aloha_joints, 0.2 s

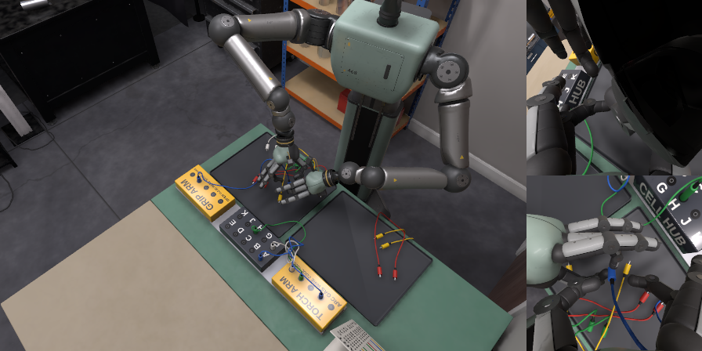R joints 110 39 -124 124 -44 -13 -144, 499 -98 115, 30 29 -91, 69 -73 0, 35, tips 0 -27 129, 23 103 129, 0 26 131, -23 103 129. L joints 33 32 -57 111 -35 -25 104, 505 -91 76, 37 -77 -52, -85 -5 -53, 7, tips 0 15 129, 23 -76 146, 0 -10 131, -23 -76 146. Torso joints 807. Base. Camera 1237 267 1271, -50 -32 -81, -52 85 -1
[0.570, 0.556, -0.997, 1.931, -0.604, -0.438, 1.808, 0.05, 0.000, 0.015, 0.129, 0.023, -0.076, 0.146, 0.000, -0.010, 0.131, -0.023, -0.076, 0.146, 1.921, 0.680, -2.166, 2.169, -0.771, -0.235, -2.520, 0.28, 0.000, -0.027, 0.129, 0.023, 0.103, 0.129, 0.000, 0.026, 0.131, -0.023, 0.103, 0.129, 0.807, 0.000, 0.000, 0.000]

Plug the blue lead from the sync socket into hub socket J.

[0.571, 0.555, -0.997, 1.931, -0.605, -0.439, 1.809, 0.00, 0.000, 0.006, 0.123, 0.023, -0.076, 0.146, 0.000, 0.005, 0.122, -0.023, -0.077, 0.146, 1.915, 0.680, -2.167, 2.176, -0.757, -0.246, -2.554, 0.28, 0.000, -0.027, 0.129, 0.023, 0.103, 0.129, 0.000, 0.025, 0.130, -0.023, 0.103, 0.129, 0.807, 0.000, 0.000, 0.000]
